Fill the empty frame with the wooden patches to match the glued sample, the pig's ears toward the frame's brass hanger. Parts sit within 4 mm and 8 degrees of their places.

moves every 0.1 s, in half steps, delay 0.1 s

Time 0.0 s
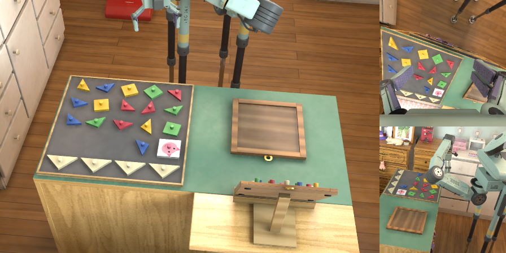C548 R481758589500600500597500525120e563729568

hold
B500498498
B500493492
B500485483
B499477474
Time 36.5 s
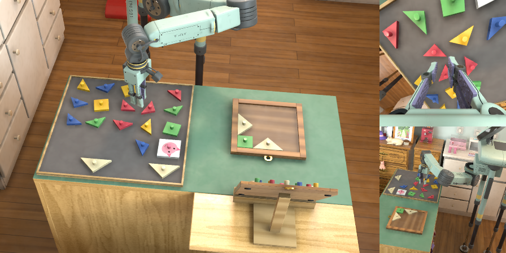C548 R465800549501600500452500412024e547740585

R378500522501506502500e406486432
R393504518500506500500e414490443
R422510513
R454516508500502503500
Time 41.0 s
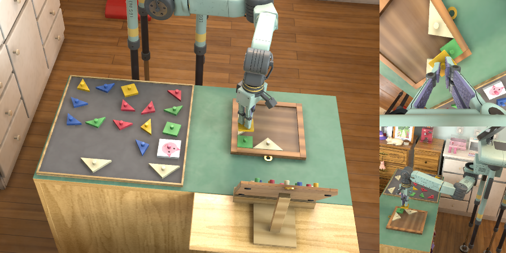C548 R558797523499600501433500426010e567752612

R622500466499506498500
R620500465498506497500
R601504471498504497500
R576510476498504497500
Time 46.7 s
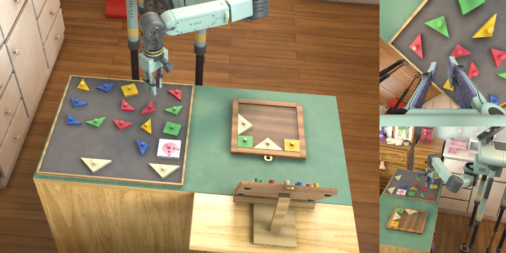C548 R477800565501600499430500428024e561742603

R402504544e438474429
R424510534501498502500e447498435
R455514519e471524452
R478518510e489532471
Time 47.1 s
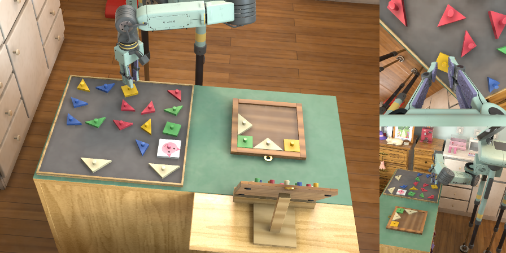C548 R458801573501600500431500428024e548737587

R494518502e498524487
R498516501
R500510500
hold
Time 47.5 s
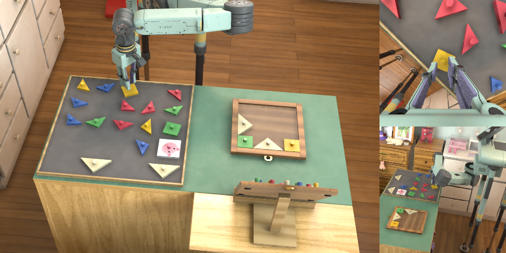C548 R457805574500600500431500428024e546742583

hold
R500514497
R500528497500502500476
R502528499
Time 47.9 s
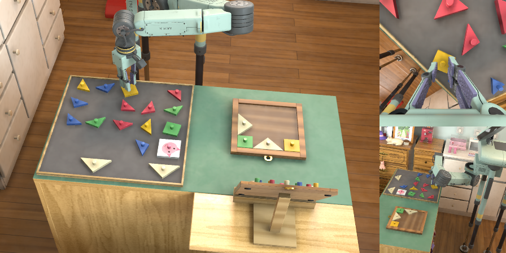C548 R457807573500600500431500428024e547743583

R502516499
R501506502
R500502500
hold
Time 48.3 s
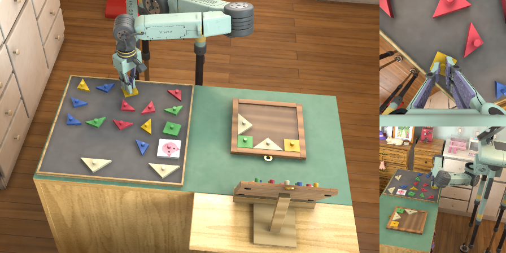C548 R457810573500600500430500428012e547744582

hold
hold
hold
R500476500
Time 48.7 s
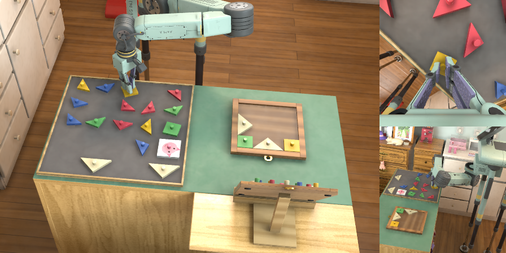C548 R457810573500600500430500428011e547744583

R504450499
R524440496500504500500
R549450490500508500500
R584468480500510500500e563532566
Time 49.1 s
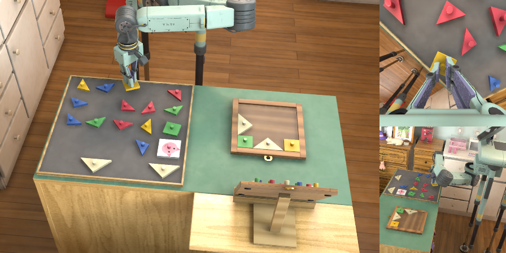C548 R460800573500600499429500430011e548741586

R608486476502512499500e573550581
R621496474502514499500
R624498475502516499500e560524607
R622500476499516498500e547508609
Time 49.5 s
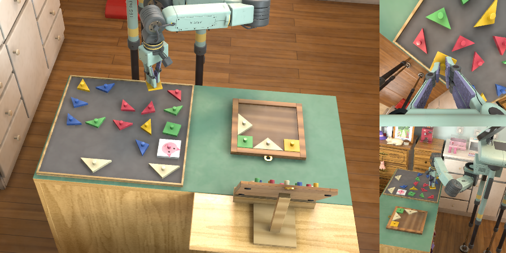C548 R482797568499600500423499437011e562750602

R622500476499514498500e533490606
R619500475500514497500e524490593
R623500473500514497500e519504579
R621500474499514498500e510496571
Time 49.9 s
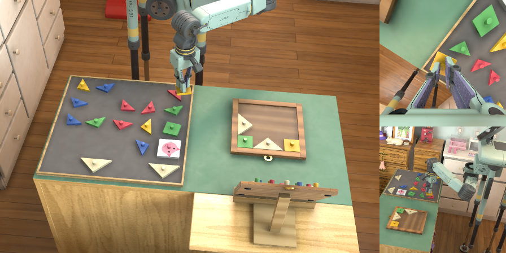C548 R508797563499600500416500445011e570750624

R619500475499514498500e505490560
R621500474499514498500e504500544
R621502474499514498500
R623502473499514498500e502504523
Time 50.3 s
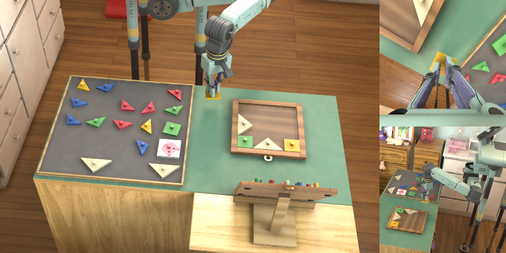C548 R533797557499600500411500454011e572750636

R617502475499514498500e497482519
R597504478499514498500e497484510
R576508483499512498500e500498503
R542514490e502510499
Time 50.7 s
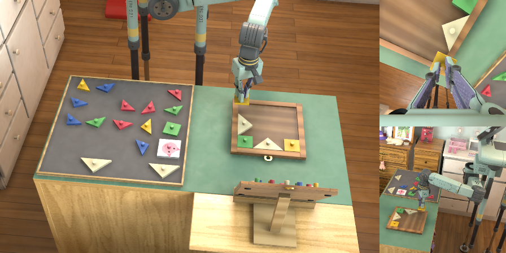C548 R555798553499600500407499463011e572749641

R518518495499504498500
R503518498
R499516498
R499510498
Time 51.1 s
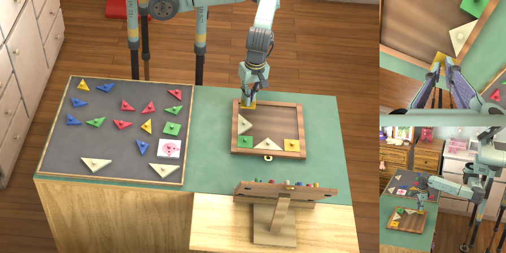C548 R559801552500600500406500466011e573752641

hold
R500500500
hold
R500502500
R500514500
R500526497
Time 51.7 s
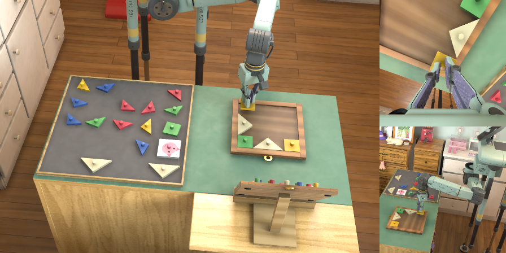C548 R559803552500600500406500466011e573752641

R500528497
R500524500
R497516502
R493510505
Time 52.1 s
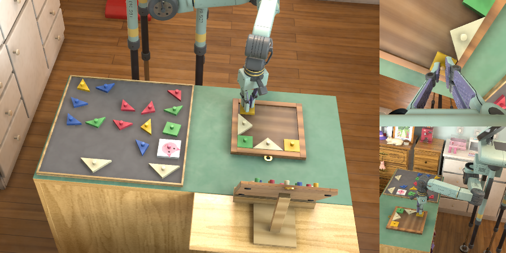C548 R559808552500600500406500466011e573755640

R492504506
R492502506
R495502503
hold
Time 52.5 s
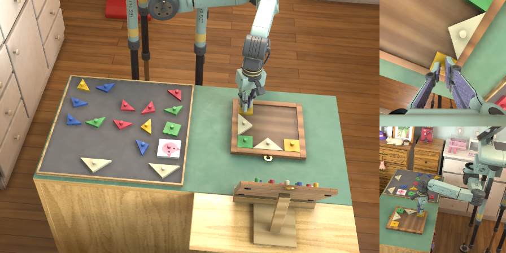C548 R558809552500600499406500466011e573755641

hold
R498500501501500502510
R498500501501500502508
hold
hold
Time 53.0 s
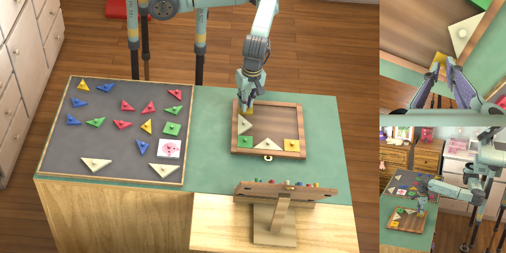C548 R557809553500600500406500466019e573755641

hold
hold
hold
hold
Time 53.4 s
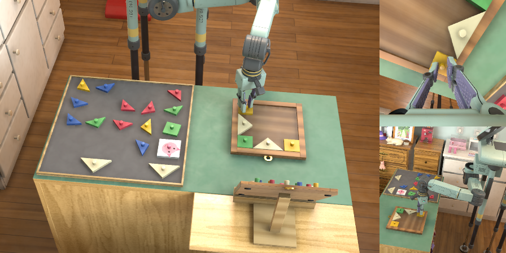C548 R557809553500600500406500466019e573755641

hold
R500476500
R496456498500500500505
R476454487
R451472476
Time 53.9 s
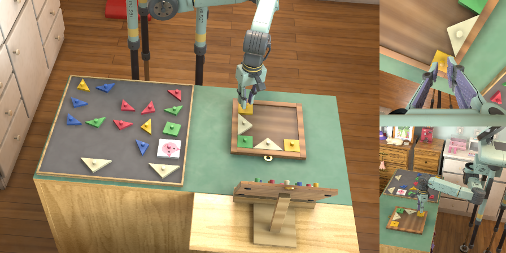C548 R557803552500600500406499465023e573753641

R421484460
R397490447
R386496441
R386500441
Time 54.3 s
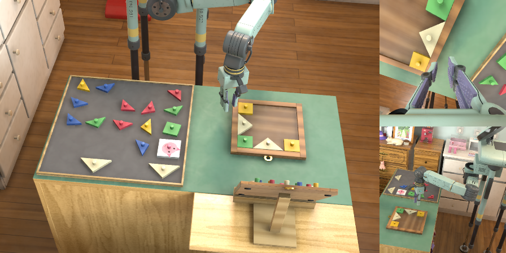C548 R539800543500600500406500466024e571749630

R384500442500500500500
R384500442
R387500443e457496401
R387500443
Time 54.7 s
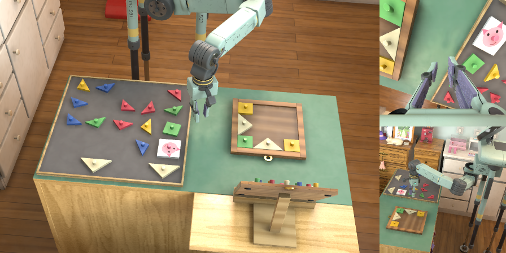C548 R515800531500600501406501465024e564745609

R388500441
R383500440
R384500439
R386500441
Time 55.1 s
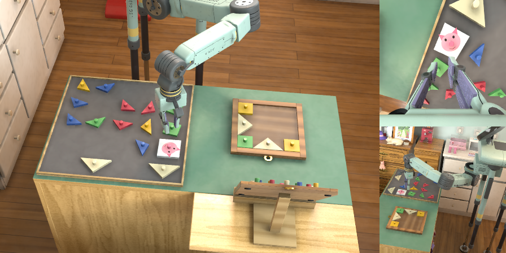C548 R491800519500600501406501466024e552744589

R388500441
R384500442
R387500443
R387500440
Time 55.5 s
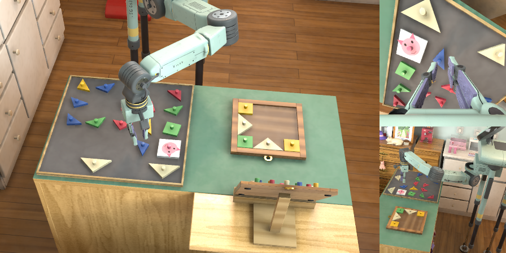C548 R467800507500600501406501465024e534744571

R384500439
R389502443
R407504450
R432510462
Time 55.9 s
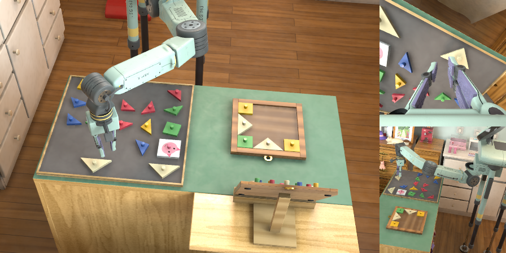C548 R444800495500600501406501466024e510746559

R460516477
R483520490
R497518495
R500514497
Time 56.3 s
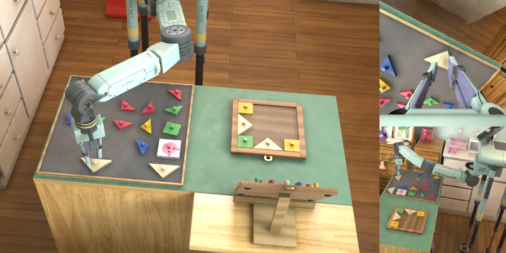C548 R436803491500600500406500466024e498748556

R502510499
hold
hold
hold
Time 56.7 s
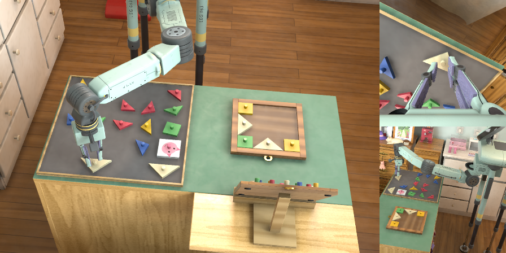C548 R436805491500600500406500466024e499749556

R500514500
R501528502500500500476
R501528502
R500518500
hold
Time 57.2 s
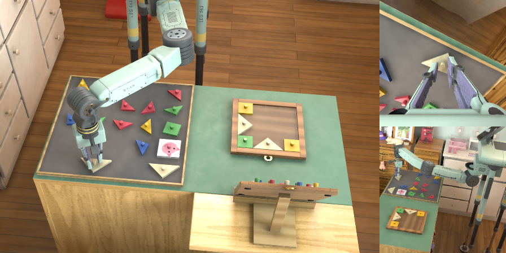C548 R436809491500600500406500466018e499751555

hold
hold
hold
hold
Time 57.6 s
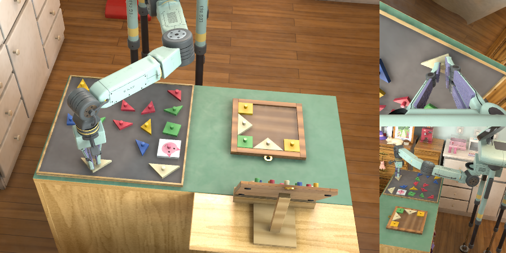C548 R436810491500600500406500466010e499752555

R502476499
R506450501500502500500
R525438507500510500500
R552448515500520500500
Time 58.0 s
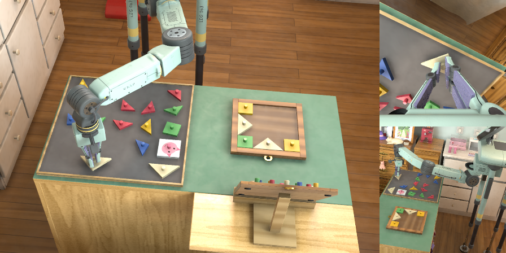C548 R437805491500600500406500466010e499749556

R588468521500526500500
R612484527502532499500
R625494532503534500500e609504541
R628498533503534500500
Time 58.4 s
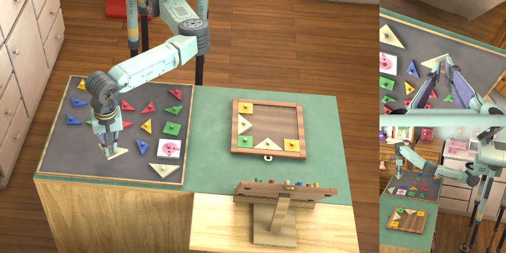C548 R453798495500600499401500483010e514745561

R625500532502534499500
R625500532502536499500
R622502532503534500500
R627502531503534500500
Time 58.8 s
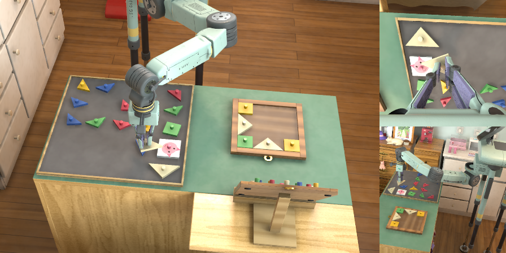C548 R479797502500600499400500508010e535746572

R625500532500534500500
R625500532500534500500
R622500532502534499500
R625500532502534499500
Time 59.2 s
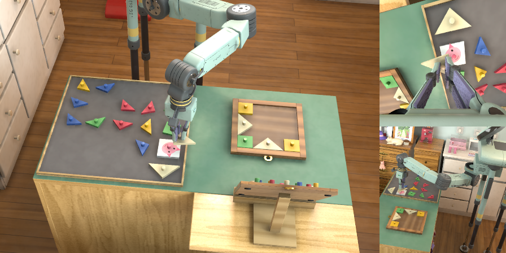C548 R505797508499600499405500532010e551748586

R625500532500534500500
R625500532500534500500
R627500531500536497500
R622500532500534497500
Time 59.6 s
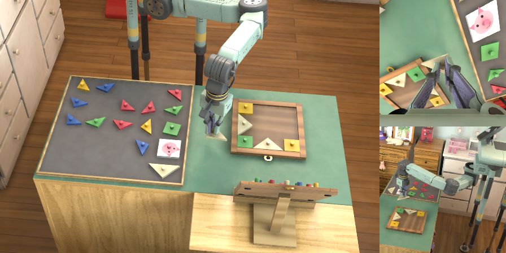C548 R531797515499600500416500555010e561750600

R622500532500534500500
R622502532500534500500
R625502532502534499500
R622500532500534497500
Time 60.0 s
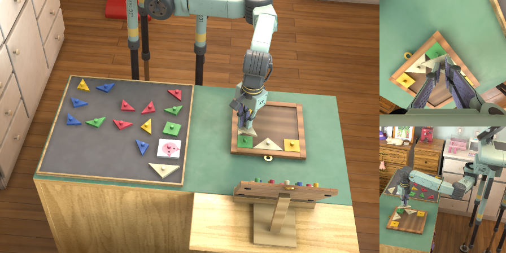C548 R557797522499600500432500574010e567752611

R624500531499534498500
R622500532500534500500
R602506527500532500500
R575510521500528497500
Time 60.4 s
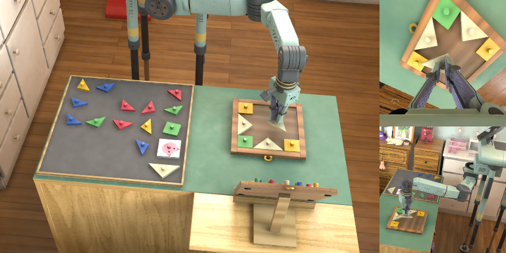C548 R583797529499600500452500588010e569753616

R543514509500518497500
R519516503499510498500
R504518499
R500518500
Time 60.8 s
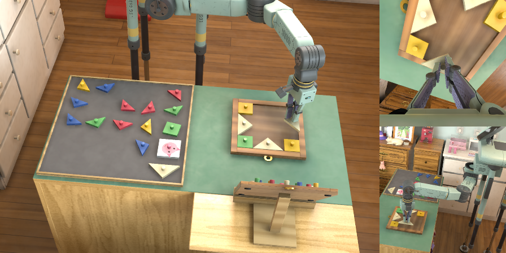C548 R594800531500600500465500594010e569755617

R500510500
hold
hold
hold
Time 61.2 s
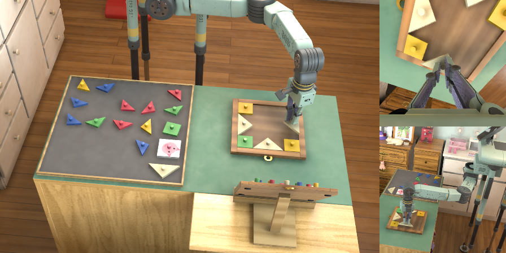C548 R594802532500600500466500594010e570756618

R499514498
R499526498500502500500
R500530500
R500522500
R503516498
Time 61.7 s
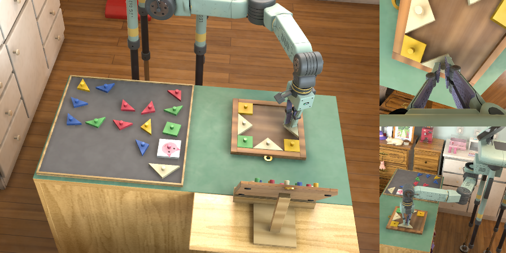C548 R594807531500600500467500594010e570758618

R504510495
R505506494
R504502495
R503500498
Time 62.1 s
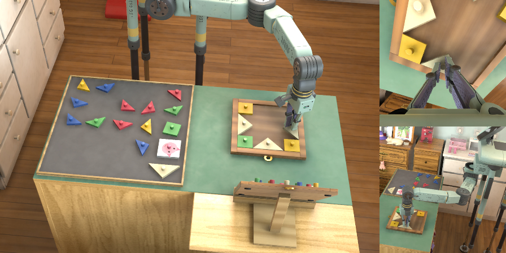C548 R595809531500600500466500594010e570759617

R502500499
hold
hold
R502500499502500499510
R502500499502500499509
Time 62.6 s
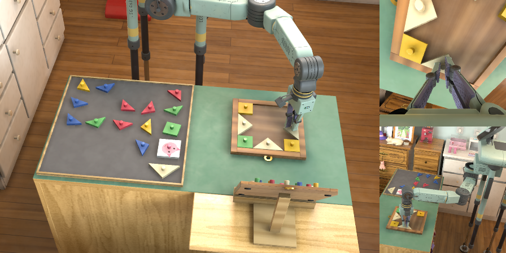C548 R595809530500600500466500594010e570759616

hold
hold
hold
hold
R500476500
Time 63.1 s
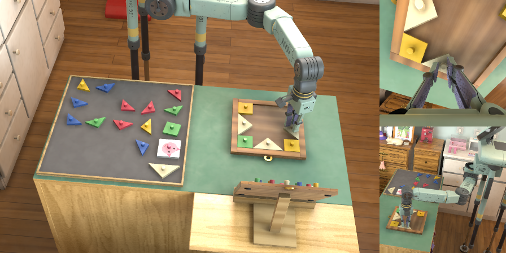C548 R595809530500600500466500594019e570759616

R494456499500500500505
R473454489
R448472478
R416484464e492500481
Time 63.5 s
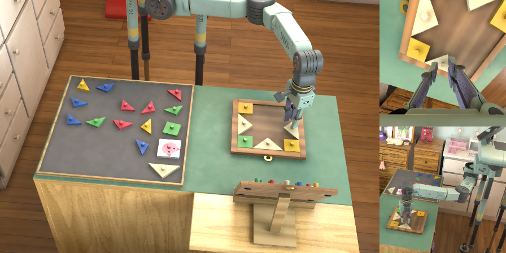C548 R591802529500600500466500594024e569756615

R389490453
R376496448
R373498447
R376500448
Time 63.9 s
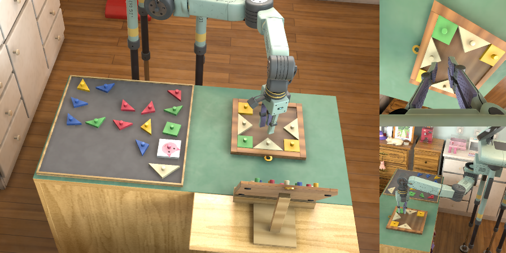C548 R569800519501600500467500594024e567755609

R375500446
R377502449
R380500450
R376500448498498501500
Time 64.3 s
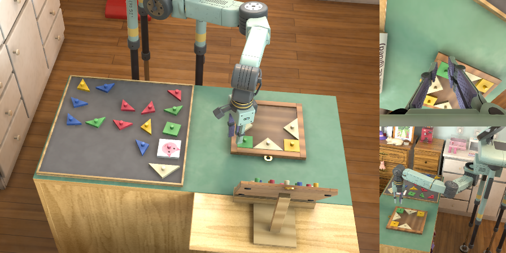C548 R543800508500600501466499594024e561754597

R376500448
R376500448
R378500448
R376500448
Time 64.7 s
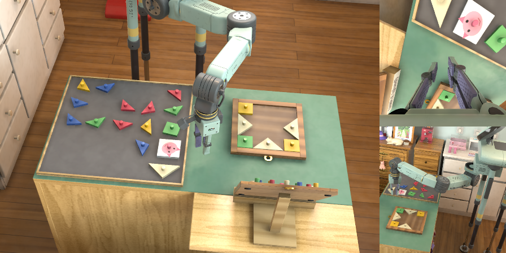C548 R517800497500600500465500594024e550753583

R382502450
R401504459
R422508469
R457514481
